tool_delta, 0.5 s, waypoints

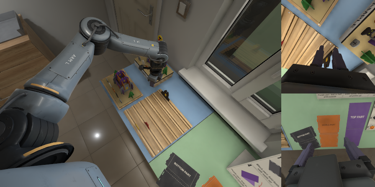R 415 588 -205, 0 100 0, 68 0 -74, 94. L 85 692 433, -1 100 0, 47 1 88, 28. Base. Head 47 63. Camera 842, 0 89 46, 100 0 0

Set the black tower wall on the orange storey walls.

R500500500500500500500 L392514518499499556500 B500500500
